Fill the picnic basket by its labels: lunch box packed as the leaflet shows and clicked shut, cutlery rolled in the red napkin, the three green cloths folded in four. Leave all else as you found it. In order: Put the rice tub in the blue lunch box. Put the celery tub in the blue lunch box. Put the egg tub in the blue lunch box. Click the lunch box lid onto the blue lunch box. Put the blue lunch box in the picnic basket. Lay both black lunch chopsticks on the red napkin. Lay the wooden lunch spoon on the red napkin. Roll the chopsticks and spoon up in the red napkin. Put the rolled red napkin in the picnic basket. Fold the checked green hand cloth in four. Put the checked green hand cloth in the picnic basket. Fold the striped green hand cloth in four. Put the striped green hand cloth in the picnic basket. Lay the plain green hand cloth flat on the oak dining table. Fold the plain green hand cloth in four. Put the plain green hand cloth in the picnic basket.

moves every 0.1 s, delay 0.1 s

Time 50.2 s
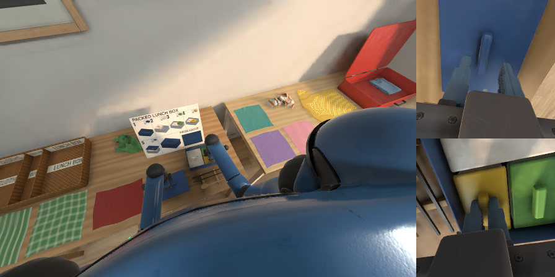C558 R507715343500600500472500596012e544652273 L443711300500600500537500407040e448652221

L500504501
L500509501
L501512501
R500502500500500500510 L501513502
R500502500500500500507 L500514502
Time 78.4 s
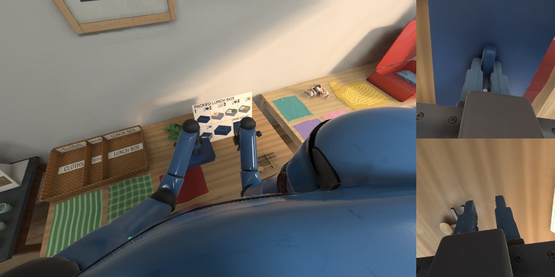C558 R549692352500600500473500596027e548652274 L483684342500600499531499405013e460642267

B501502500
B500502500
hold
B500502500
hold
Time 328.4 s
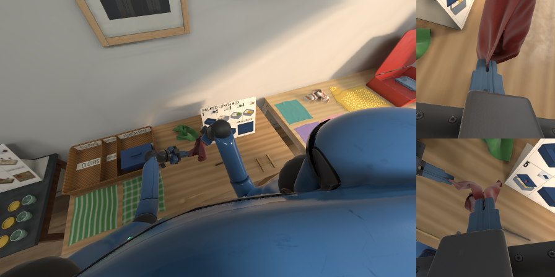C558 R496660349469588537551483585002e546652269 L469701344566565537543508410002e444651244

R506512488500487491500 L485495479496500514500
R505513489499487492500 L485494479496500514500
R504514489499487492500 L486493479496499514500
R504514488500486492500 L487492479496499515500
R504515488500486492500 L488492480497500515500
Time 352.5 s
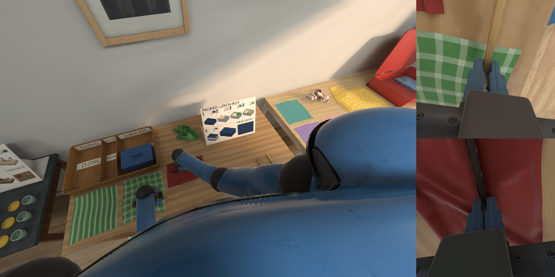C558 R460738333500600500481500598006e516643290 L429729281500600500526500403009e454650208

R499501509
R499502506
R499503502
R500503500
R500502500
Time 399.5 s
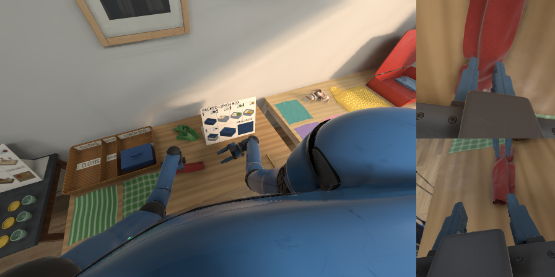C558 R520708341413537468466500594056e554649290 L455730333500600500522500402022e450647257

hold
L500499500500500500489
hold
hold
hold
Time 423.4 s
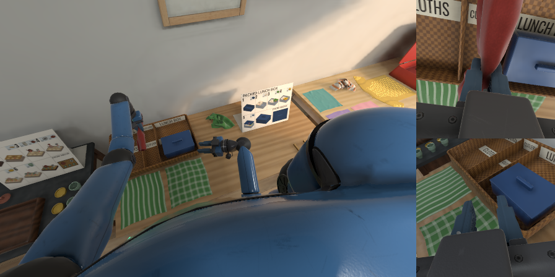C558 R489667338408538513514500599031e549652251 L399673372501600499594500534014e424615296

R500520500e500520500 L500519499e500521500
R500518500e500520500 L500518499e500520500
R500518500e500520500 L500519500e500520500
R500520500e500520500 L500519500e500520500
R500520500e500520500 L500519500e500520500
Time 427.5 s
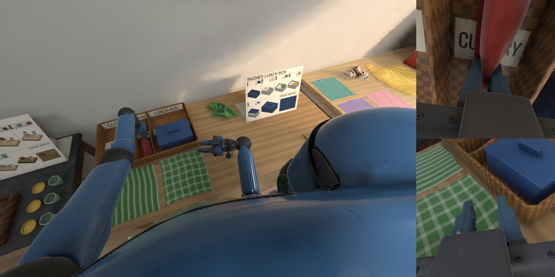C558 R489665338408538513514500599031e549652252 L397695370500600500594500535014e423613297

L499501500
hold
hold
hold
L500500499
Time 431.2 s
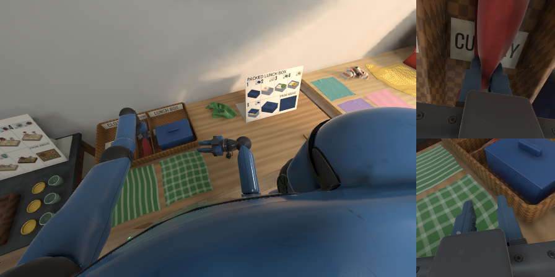C558 R489665338408538513514500599031e549652252 L398695370500600500594500535017e423612298

hold
hold
hold
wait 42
L500499500500500500508
hold
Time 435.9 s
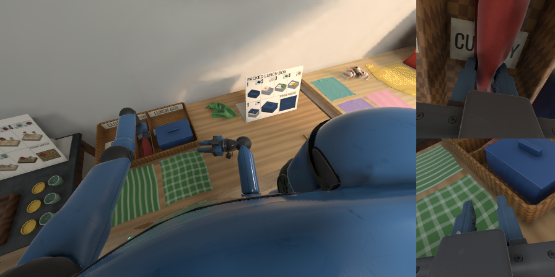C558 R489665338408538513514500599031e549652252 L398695370500600500594500535028e423612298

hold
hold
L500500500500500500509
hold
L500499499
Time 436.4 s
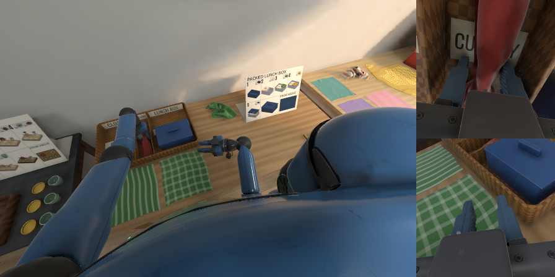C558 R489665338408538513514500599031e549652252 L398695370500600500594500535045e423612298

L501493499
L501486499
L500480499
L500478499500500500503
L500479499
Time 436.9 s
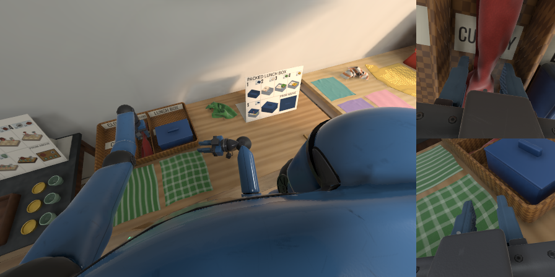C558 R489665338408538513514500599031e549652252 L398688370500600500594500535045e424616296

L501483498500500500510
L502485495501500500500
L503486491503500501511
L504484486504500501500
L505481483504500501511
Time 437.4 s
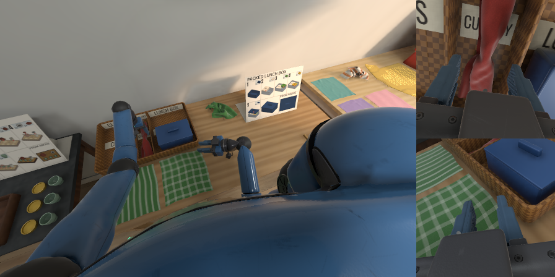C558 R489665338408538513514500599031e549652252 L399679367499600503594500535066e426623290

L506480482505500502500
L506480483505500502508
L505483485504500502500
L503487489503500501500
L502493494
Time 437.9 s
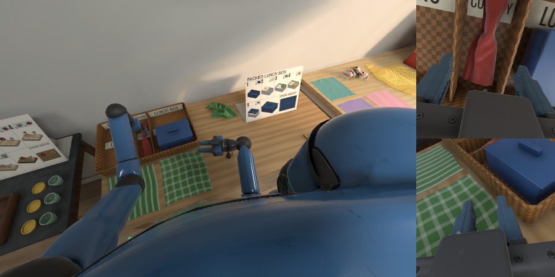C558 R489665338408538513514500599031e549652252 L402668358495599513594500535085e430635278

hold
hold
L500500500
B499500500
B491502501
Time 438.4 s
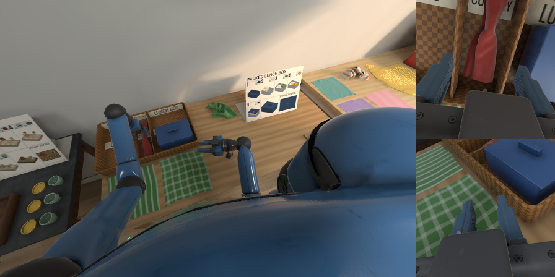C558 R489665338408538513514500599031e549652252 L403668357495599513594500535085e430635278

B478506502
B468509503
B470509503
B481506502
hold
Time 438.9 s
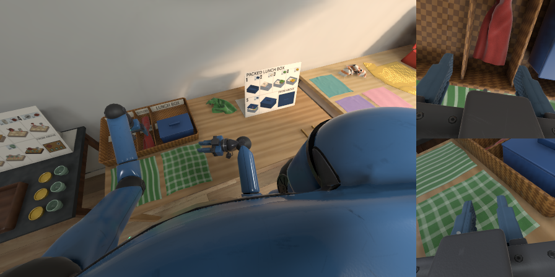C558 R489664340408537513514499599031e549652255 L403667358495599513594500535085e430635282

hold
hold
hold
hold
hold
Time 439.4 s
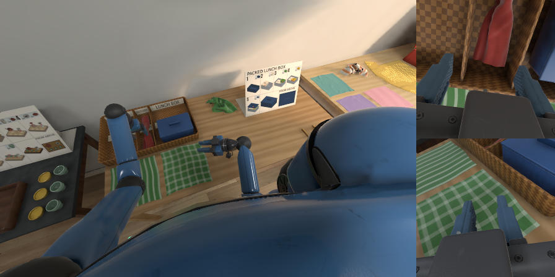C559 R489665338408538513514500599031e549652250 L403668356495599512594500535085e430635276

hold
hold
hold
hold
R500497499 L500496499
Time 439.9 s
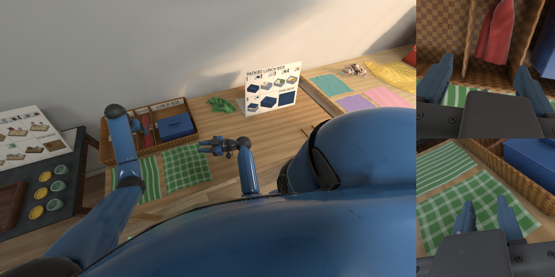C559 R490665338408538513514500599031e549652251 L403668357495599513594500535085e430635277

R500491498e500492500 L500490498e500492500
R500484499e500483499 L500484499e500484499
R500478500e500479500 L500479500e500479500
R500474500e500479501 L500474500e500478501
R500476500e500479501 L500476500e500479501
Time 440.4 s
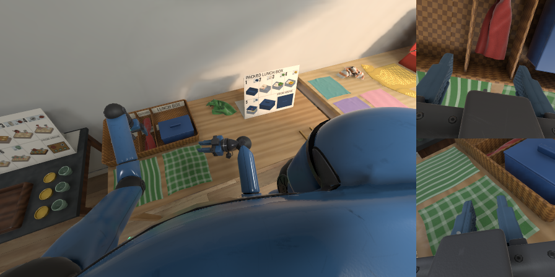C558 R489664338408538513514500599031e549653252 L403667357495599513594500535085e430636278

R500479500e500480500 L500479500e500479500
R500479500e500480500 L500479500e500480500
R500480500e500480500 L500480500e500480500
R500481500e500480500 L500481500e500480500
R500480500e500480500 L500480500e500480500
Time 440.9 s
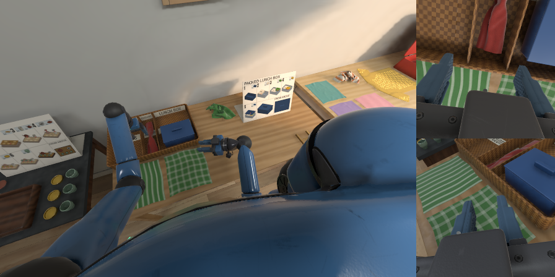C558 R489663338408538513514500599031e549653252 L403666357495599513594500535085e430636278

R500483500e500480499 L500482500e500481499
R500489500e500482499 L500489500e501484498
hold
hold
hold
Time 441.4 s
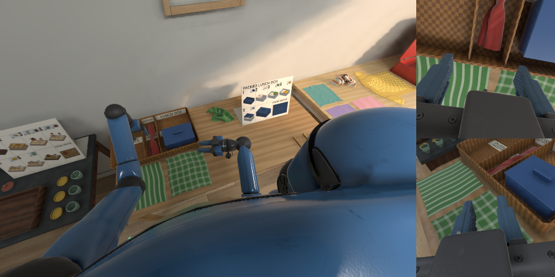C558 R489665339408538513514500599031e549651252 L402668357495599513594500535085e430635278

L500499500
hold
R500501500500500499500 L502500499500501500497
R500504501500499496500 L505503497499505500500
R499507503500498494500 L508506495499509500500
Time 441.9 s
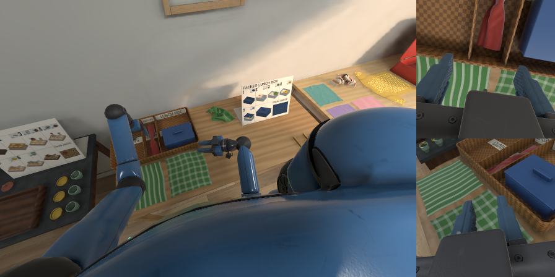C558 R489666339409539512514500599031e549652252 L403668357496599513594500534085e430635278

R499508505501498493500 L510508495499511500500
R499510506501497491500 L511509495498512500500
R499511505500497490500 L512510494498513500500
R499512506500497489500 L513511493498515500500
R499513506501496488500 L513511493498516501500
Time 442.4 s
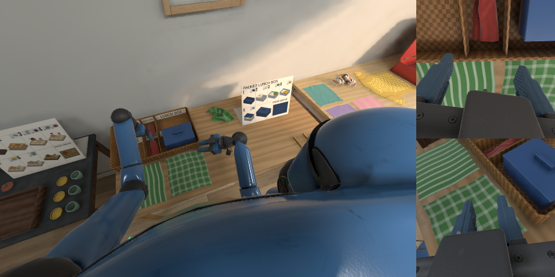C558 R489671341416553508508497600031e549652257 L409673354498599510599501511082e432637275

R498513507501496487500 L514512492497517501481
R498513507500496487500 L515512492497517500500
R499513507500496487497 L515513492497517500490
R500513507501497487500 L514513492498517500500
R500513507501497488500 L514512492498517500496
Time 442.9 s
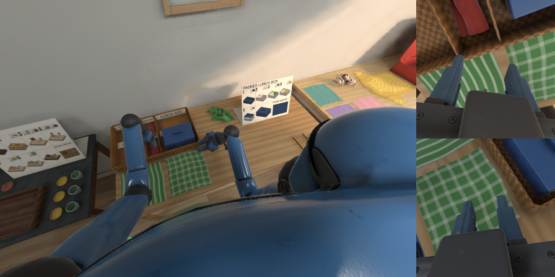C558 R488679345431572503499495600031e548653267 L417680349500600506598502478058e436640271

R499512507501496489500 L513511492497516500500
R499511506501496489500 L512510493498514500496
R500510505500497490500 L511509494498513500500
R500509505500498491500 L510509495498512500497
R500508504501498492500 L509508495499510500500
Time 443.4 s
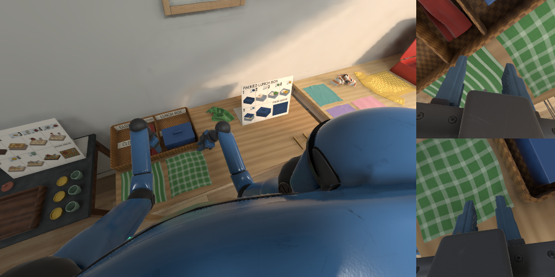C558 R488686349447585500492495600028e545652274 L424686346501600501587500451047e439642268

R500507504501498493500 L508507496499509500500
R499508503500498494500 L506508497499508500500
R499510503500498494500 L506509497500509500496
R499511504501497492500 L506510497500511500500
R499513504501496491500 L506512497500512500497
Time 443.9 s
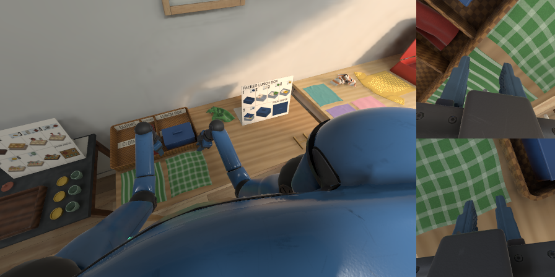C558 R487691351459591499487496599028e542651279 L428691344500600500577500436043e441643266

R498514505501496490500 L507514497500513500500
R498515505501496490500 L508514497500514500496
R498515506502496489500 L508514497501515500500
R499516505502496489500 L508515496501516500497
R499515505501496489500 L508515496500515500500
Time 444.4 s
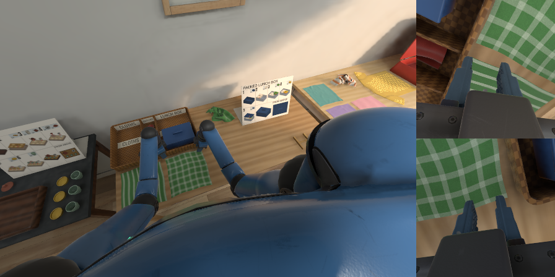C558 R486699354478598499478497598028e538650284 L432699342500600500557500418033e442645263

R499514505501497489500 L507514497500514500497
R498512505501497490500 L506513497500513500500
R499512504501497492500 L506512497500512500500
R499510504501497493500 L506510498500510500500
R499507503501498494500 L504508498500507500500
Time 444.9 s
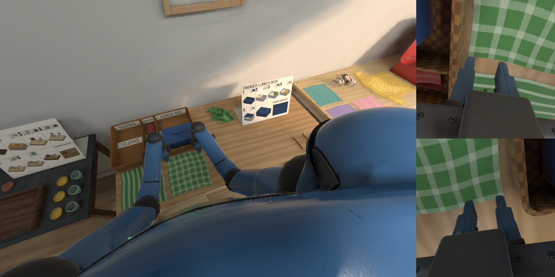C558 R486707356496600499472500596028e532648290 L436707341500600500534500406030e444646261

R500503502 L502504498
hold
L500499500
hold
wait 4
R499506500500499500500 L500505500
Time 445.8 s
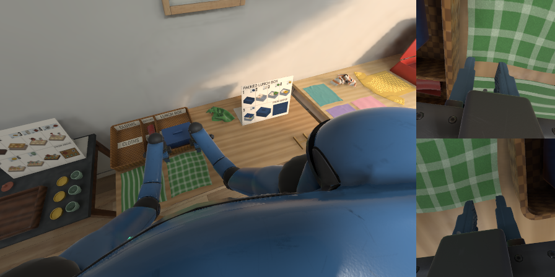C558 R485709357500600500471500596028e530647291 L436709340500600500530500405030e444646261

R499512501 L499512500
R499517502500499500500 L499517501500499500500
R499519502500498500500 L499519502500498500500
R500520502 L499520502
R500520502500499500500 L499519502501499500500
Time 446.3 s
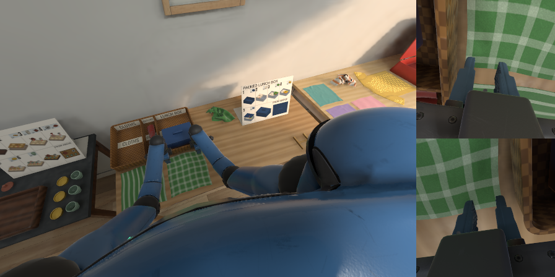C558 R485716358500600500469500595028e529646293 L436716341500600499531499405030e444645262

R500517501500498500500 L499517502501498500500
R499513501 L499513501
R499507501 L500507500
R500502500
L500502500500500500497
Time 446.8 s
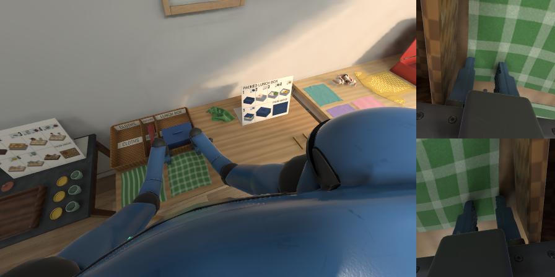C558 R484724359500600500467500594028e528645295 L435723342500600500533500406030e443644265

R501502499500500500500
hold
L500502499500500500496
hold
L500502499499500500503
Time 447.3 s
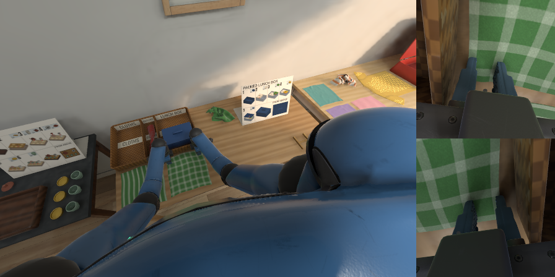C558 R485723359500600500466500594028e528645295 L435723342500600501533501406025e443644265

hold
hold
hold
hold
R501502499500500500491 L500502500500500500491
R501502499500500500490
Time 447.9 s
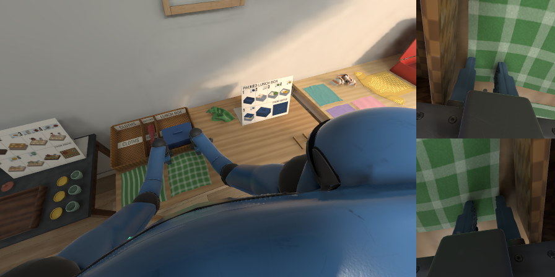C558 R485723359500600500466500594028e528645295 L435723342500600500534500406028e443644265

L500502499500500500490
hold
hold
R500502500500500500504 L500502500499500500504
hold
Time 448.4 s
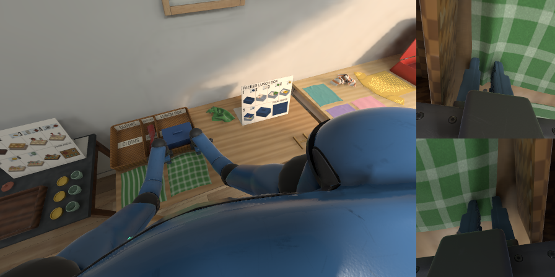C558 R485723359500600500467500594019e528645295 L435723342500600500534500406019e443644265

hold
hold
hold
R500502500499500500490 L500502499500500500492
R500502500499500500490
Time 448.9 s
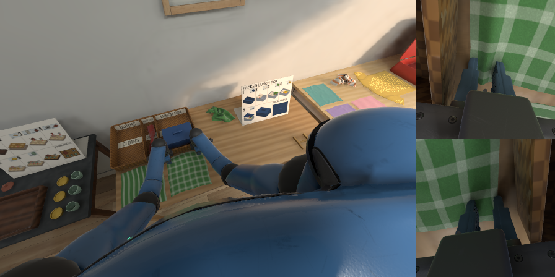C558 R485723359500600500466500594023e528645295 L435723342500600500534500406022e443644265

R501502499500500500490
R501502499
L500502500500500499491
R500502500500500500503
R500502500500500500496 L500502499499500500505
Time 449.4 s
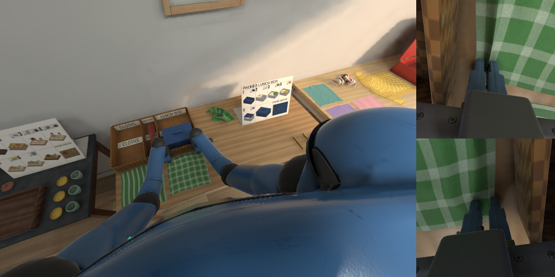C558 R485723359500600500466500594017e528645295 L435723342501600501534500406007e443644265

hold
hold
R500502499499500500492 L500502499500500500500
hold
R501502500500500500503
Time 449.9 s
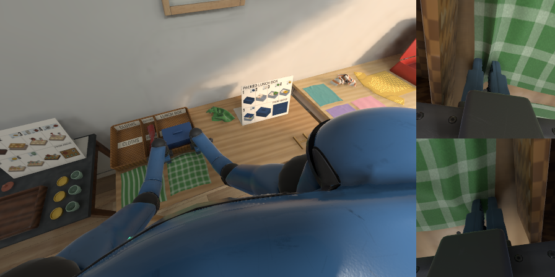C558 R484723359500600500466500594009e528645295 L435723342500600500534500406012e443644265

R501502500500500500497 L500502500500500500494
L500502500500500500494
L500502499500500500494
hold
R501502499500500500496 L500502500499500500505
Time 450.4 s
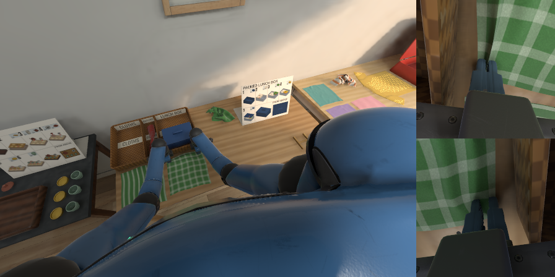C558 R484723359500600500466500594003e528645295 L436723342500600501534501406003e443644265

R501502499500500500505
hold
R501502500500500499495 L500502499500500500495
hold
R501502499499500500500
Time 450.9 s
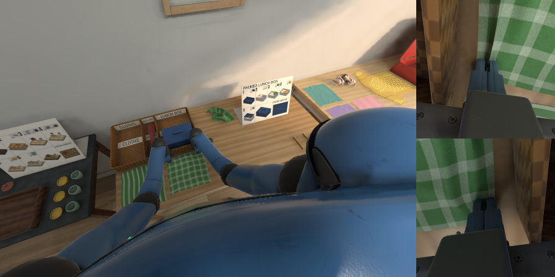C558 R485723359500600501466499594006e528645295 L436723342500600500534500406005e443644265

hold
hold
hold
hold
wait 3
R502495495 L500495495
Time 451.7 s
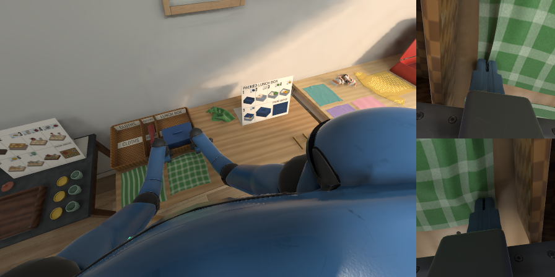C558 R485723359500600500466500594002e528645295 L436723342500600500534500406002e444644265

R503488491501501500500 L502488491501500500500
R504483488 L503484489
R505482485502500500500 L503483486501501501500
R505482483 L504483485501501501500
R505481483501500500500 L504483484501500501500
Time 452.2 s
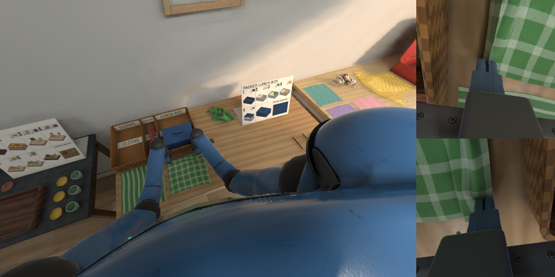C558 R486717354499600502467498594002e532648288 L437717337500600502533502406002e445647257

R506482482502500501500 L504483483502500501500
R506483481502501501500 L505484482
R507484479502501500500 L505486481501501501500
R507486478502500500500 L505487480502501501500
R507489478502500500500 L505490480
